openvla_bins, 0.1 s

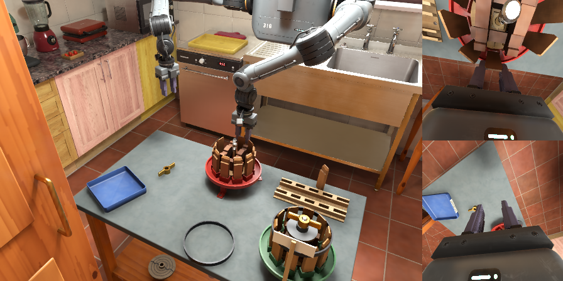R -189 -221 1406, 0 82 57, 72 -40 57, 40. L 135 -9 1341, 0 82 57, -88 -27 39, 33. Base. Camera 1731, 0 -82 -58

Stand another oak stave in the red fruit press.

128 128 128 128 128 128 107 128 128 128 128 128 128 129 128 128 128
